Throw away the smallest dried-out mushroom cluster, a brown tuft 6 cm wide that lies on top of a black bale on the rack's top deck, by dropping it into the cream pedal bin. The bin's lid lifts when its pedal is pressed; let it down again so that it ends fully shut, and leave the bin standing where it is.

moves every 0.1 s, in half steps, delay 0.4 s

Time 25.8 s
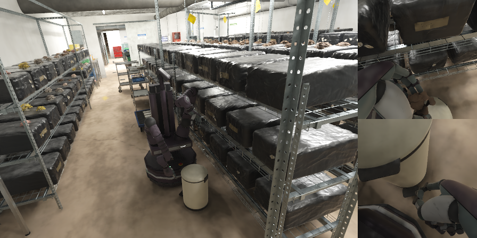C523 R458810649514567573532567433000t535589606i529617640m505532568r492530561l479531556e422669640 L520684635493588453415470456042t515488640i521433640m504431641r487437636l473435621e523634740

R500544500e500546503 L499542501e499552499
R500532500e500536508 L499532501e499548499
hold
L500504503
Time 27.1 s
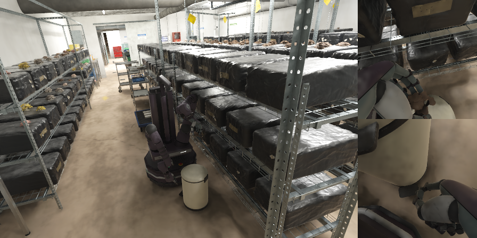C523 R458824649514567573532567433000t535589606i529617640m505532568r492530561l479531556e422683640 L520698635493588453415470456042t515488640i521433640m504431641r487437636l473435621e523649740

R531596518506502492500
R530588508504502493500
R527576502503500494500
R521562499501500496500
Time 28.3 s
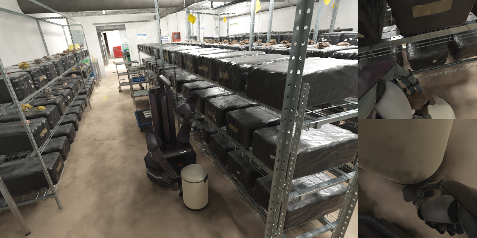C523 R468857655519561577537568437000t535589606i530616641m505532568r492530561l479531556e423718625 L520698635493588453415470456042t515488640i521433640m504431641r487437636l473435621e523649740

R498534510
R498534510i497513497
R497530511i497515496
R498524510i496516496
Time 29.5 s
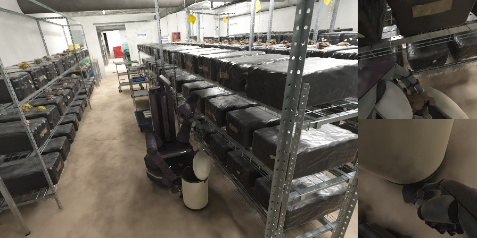C523 R469865655521562576538566436000t535589606i530612642m505532568r492530561l479531556e421727624 L520698635493588453415470456042t515488640i521433640m504431641r487437636l473435621e523649740

L473564504499510504500
Ri494522490 L463592508497514508500m500505498r501502499
L456612512498516510500
L452622513500518511500
Ri495523489 L452624513503520511500t500490499i499505499r500501500
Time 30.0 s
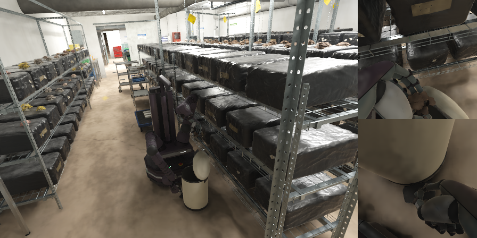C523 R469864656520561576539566436000t535589606i529613642m505532568r492530561l479531556e421727624 L520700635492588453415470457042t515488640i521433640m504431641r487437636l473435621e523649740

Ri495524488 L453626512504520510500t500488499m500505498
Ri495525488 L459626506506522509500
Ri495525488 L463628499507524507500
L469628488507528504500
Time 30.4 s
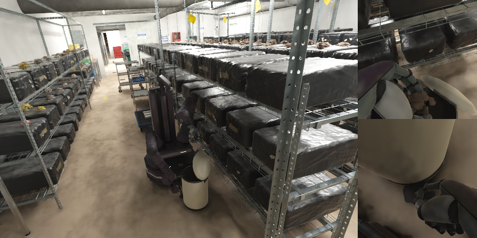C523 R469864656520561576539566436000t535589606i529614642m505532568r492530561l479531556e421727624 L511720636483587454413464466042t515489640i521433640m504431641r488438636l473435621e523649741

Ri495526488 L478628477507530502500i499506499m501506498r500502499e519516410
L488628467509530497500
Ri495527487 L498626463507528493500
Ri495526486 L503612463506526492500
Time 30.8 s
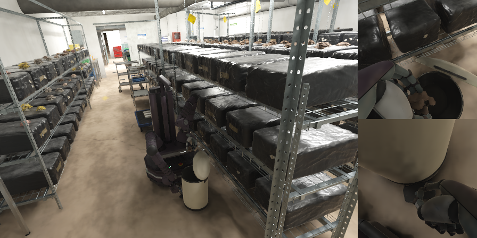C523 R468864656520561576539566436000t535589606i529615641m505532568r492530561l479531556e421727624 L504742637473587460411461476041t515488640i521433641m504431641r488437636l473435621e524650733

Ri495527485 L506586472503520492500
Ri495528484 L505552482502512493500
L503524492
Ri495528483 Lt500494499i500503499m500503499r500501500
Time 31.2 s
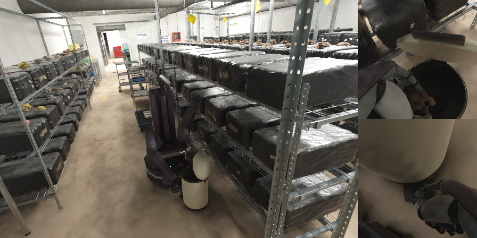C523 R468864656520561576539566436000t535589606i529615642m505532568r492530561l479531556e421727624 L501761632468589468408463488041t515488640i520433641m504431641r487438636l473435621e527653720

Ri495527484 Lt500499500i500501500m500501500r500501500
Ri495525484 L500498500500500500500t500502500i500498500m500498500r500498500l500498500
Ri494524485 Lt500504500i500495500m500495500r500495500l500495500
Ri494523486 Lt500509500i500487500m500489500r500485500l500487501
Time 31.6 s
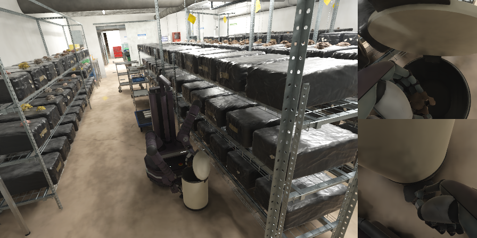C523 R468864656520561576539566436000t535588606i529615643m505532568r492530561l479531556e420727624 L502774629469591473406467496041t515488640i520433641m504431641r487438636l473435621e529657709

Ri494519490 Lt500509500i500487500m500489500l500486501
Ri495521489 Lt500504500i500492500m500493500r500487500l500487500
Ri495521490 L500498500l500492499
Ri495523490 Ll500496499
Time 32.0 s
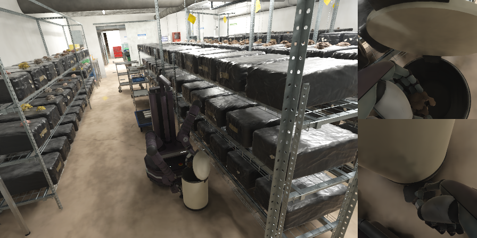C523 R469864656520561576539566436000t535589606i529615640m505532568r492530561l479531556e421727624 L502774629469591473406467496047t515491640i521430641m504429641r487436636l472433621e529657709

Ri495521492 Lt500499500m500501500
Ri495522491
Ri495520492
Ri495520492
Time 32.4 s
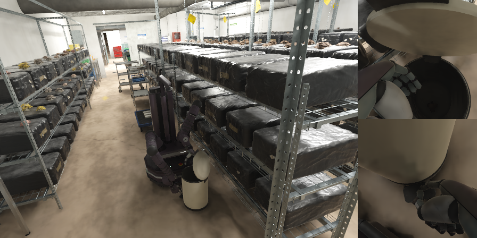C523 R469864656520561576539567436000t535589606i529616637m505532568r492530561l479531556e421727624 L502774629469591473406467496065t515498640i521418641m504418641r487419636l472416621e529657709

hold
L500494503
Ri495519492 L498472510497494503500
Ri495519493 L497444520497488506500
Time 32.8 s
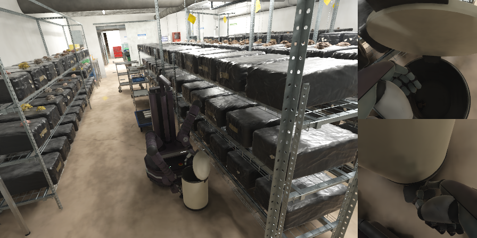C523 R469864656520562576539566436000t535589606i529616639m505532568r492530561l479531556e421727624 L502774629469591473406467496064t515497640i521418641m504419641r487418636l472415621e529657709

Ri495518493 L495410530494480508500
Ri495520491 L495386538494476508500
Ri495522490 L502372540493472507500
R497508500 L509366536493472504500
R497502500i495523489 L521366524493472501500
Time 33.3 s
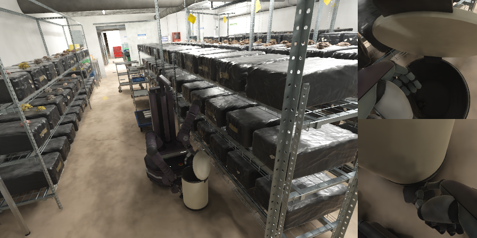C523 R469864655521562576539566436000t535589606i529615641m505532568r492530561l479531556e421727624 L502768631468590471407465493064t515497640i521418641m504419641r487418636l472415621e528654716

R497494500i495519491 L529366516494472497500
R499486499i496523488 L538366505494474494500
R499482496 L542366498494476491500
R499478499i497513492 L545368492496478490500
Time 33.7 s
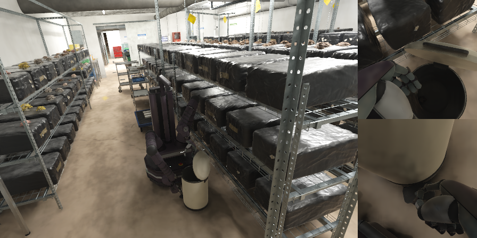C523 R468864656521562576539566436000t535589606i529615642m505532568r492530561l479531556e420726624 L503747636471587461410461480064t515497640i521418641m504419641r487418636l472415621e525649734

R499476499i498508494 L545372489497480489500
R500472500i498503497 L541388491500484489500
R500472500i499503497 L534408492500486492500
R500472500i500501497 L521444496
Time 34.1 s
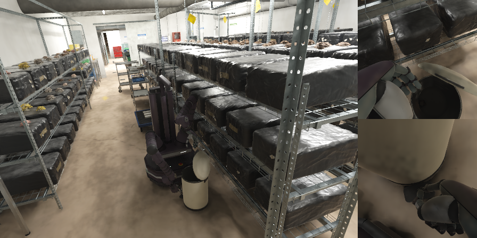C523 R468862656520561576538567436000t535589606i526633634m505532568r492530561l479531556e422723624 L510724637480587455413463468064t515497640i521418641m504419641r487418636l472415621e523649742

R499468501i501500497 L511472497
R493462501501504501500i502498498
R487454498503508503500i506496501
R477442497504512504500i505492506
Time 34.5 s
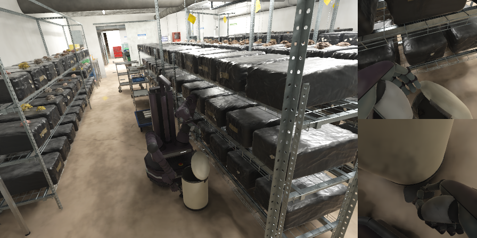C523 R468857655519561577537568437000t535589606i524632634m505532568r492530561l479531556e423718625 L517706635489588453414468459064t515497640i521418641m504419641r487418636l472415621e523649741

R473428492503516506500i503491506
R463410488504520507500
R455398482506522509500i499493503
R444394476507524510500
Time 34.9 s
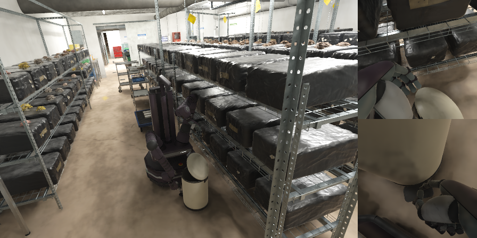C523 R467851655521561577535569436000t535589606i529630633m505532568r492530561l479531556e421711626 L518704635490588453415468459064t515497640i521418641m504419641r487418636l472415621e523649741

R435398473507526510500
R433420476506524509500i500499501
R435442482504520507500
R454470489
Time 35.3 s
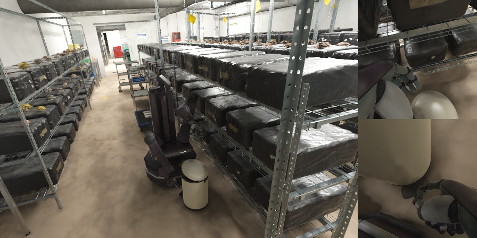C523 R461836653527560575524572434000t535589606i529620639m505532568r492530561l479531556e417694632 L518704635490588453415468459064t515497640i521418641m504419641r487418636l472415621e523649741

R476486495
hold
hold
hold
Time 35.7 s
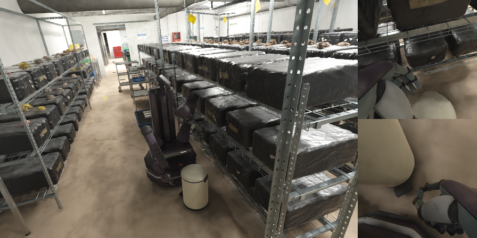C523 R452823649534560573512574434000t535589606i529618640m505532568r492530561l479531556e412683638 L518704635490588453415468459064t515497640i521418641m504419641r487418636l472415621e523649741

hold
hold
hold
R501500499
hold
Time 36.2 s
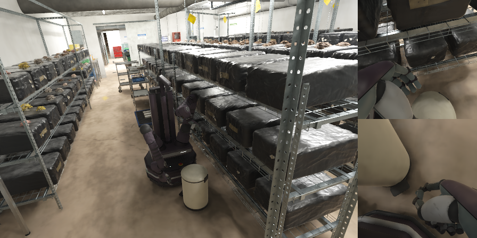C523 R449822648535559573510575434000t535589606i529618640m505532568r492530561l479531556e410681639 L518704635490588453415468459064t515497640i521418641m504419641r487418636l472415621e523649741

R500500500
hold
hold
hold
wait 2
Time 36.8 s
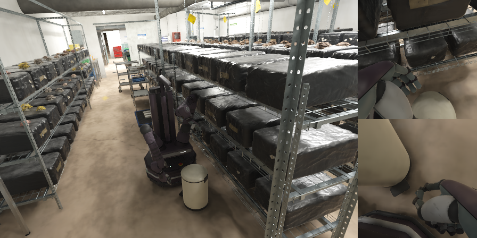C523 R449822648535559573510575434000t535589606i529618640m505532568r492530561l479531556e410682639 L518704635490588453415468459064t515497640i521418641m504419641r487418636l472415621e523649741

hold
hold
hold
hold
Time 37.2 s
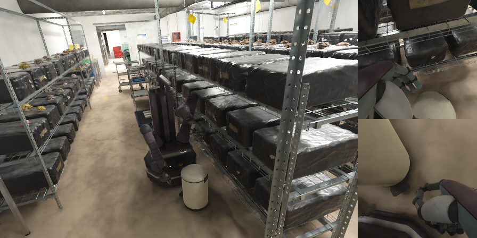C523 R449822648535559573510575434000t535589606i529618640m505532568r492530561l479531556e410682639 L518704635490588453415468459064t515497640i521418641m504419641r487418636l472415621e523649741

hold
hold
hold
hold
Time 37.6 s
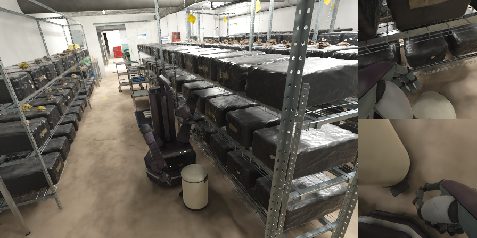C523 R449822648535559573510575434000t535589606i529618640m505532568r492530561l479531556e410682639 L518704635490588453415468459064t515497640i521418641m504419641r487418636l472415621e523649741

done
